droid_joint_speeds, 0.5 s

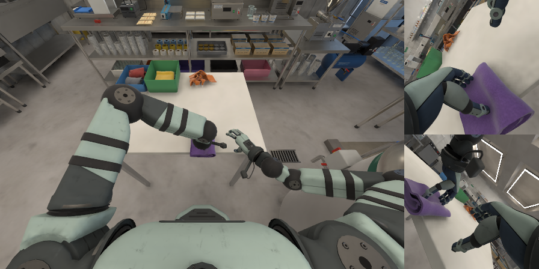R joints 78 69 53 136 -36 30 -122, 442 -140 873, 51 31 -80, 70 40 60, 74, tips 12 -4 105, 18 82 105, 3 82 105, -10 83 103. L joints 106 -1 61 104 69 27 18, 474 -10 827, 1 0 -100, -100 -4 -1, 66, tips 12 0 104, 18 -79 106, 4 -79 105, -11 -78 102. Torso joints 687. Base. Head 0 56. Camera 125 -2 1409, 56 0 -83, 0 -100 0

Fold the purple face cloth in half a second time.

[0.00, 0.00, 0.00, 0.00, 0.00, 0.00, 0.00, 0.08, 0.000, 0.000, 0.000, 0.000, 0.000, 0.000, 0.000, 0.000, 0.000, 0.000, 0.000, 0.000, 0.03, 0.00, 0.02, 0.02, 0.02, -0.01, 0.02, 0.13, 0.002, 0.003, 0.000, 0.000, 0.003, 0.000, 0.000, 0.003, 0.000, 0.000, 0.000, 0.000, 0.000, 0.000, 0.000, 0.000, 0.00, 0.00]
